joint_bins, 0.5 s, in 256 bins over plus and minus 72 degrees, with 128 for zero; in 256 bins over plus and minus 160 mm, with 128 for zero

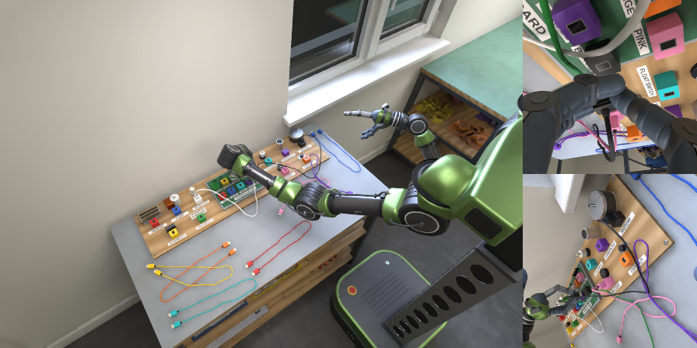R joints -7 -3 136 40 -49 143, 562 -69 1025, 69 37 -62, -44 -46 -77, 126, tips 0 -75 145, 12 74 146, -12 74 146. L joints 24 48 54 49 -89 141, 700 361 891, -14 -42 -90, 88 -47 8, 0, tips 0 8 145, 12 2 142, -12 -17 147. Torso joints 537. Base. Camera -48 812 1995, 51 -33 -79, -56 -83 -2

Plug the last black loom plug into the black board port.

128 128 128 128 128 128 255 128 128 128 128 128 128 128 128 128 129 123 135 131 132 128 0 128 128 128 128 128 128 128 128 128 128 128 128 128
